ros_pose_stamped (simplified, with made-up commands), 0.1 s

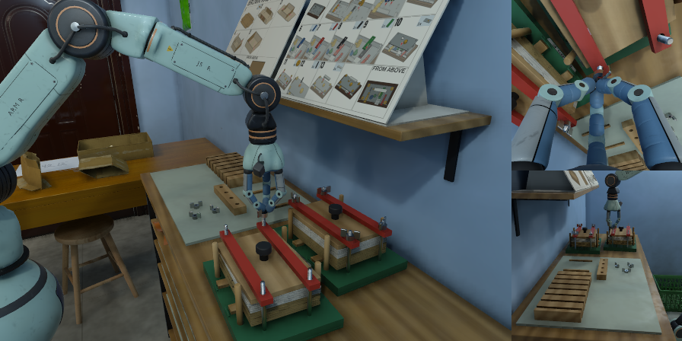R 454 -325 151, -2 -3 -100, -17 98 -3, 1, tips 0 -10 146, 7 4 145, -7 4 146. Base. Camera -61 -865 513, 63 69 -35, 73 -68 -4
pose: {position: {x: 0.4541, y: -0.3248, z: 0.1510}, orientation: {x: 0.086, y: -0.996, z: 0.014, w: 0.009}}
gripper: {position: 0.0014}
thumb: {thumb_x: 0.0000, thumb_y: -0.0103, thumb_z: 0.1464}
index: {index_x: 0.0069, index_y: 0.0035, index_z: 0.1448}
middle: {middle_x: -0.0069, middle_y: 0.0040, middle_z: 0.1456}
base: {forward: 0.0000, left: 0.0000, turn_left: 0.000}

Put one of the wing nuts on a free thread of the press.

pose: {position: {x: 0.4541, y: -0.3249, z: 0.1464}, orientation: {x: 0.086, y: -0.996, z: 0.014, w: 0.009}}
gripper: {position: 0.0000}
thumb: {thumb_x: 0.0000, thumb_y: 0.0026, thumb_z: 0.1394}
index: {index_x: 0.0039, index_y: -0.0035, index_z: 0.1418}
middle: {middle_x: -0.0039, middle_y: -0.0030, middle_z: 0.1426}
base: {forward: 0.0002, left: 0.0002, turn_left: 0.000}
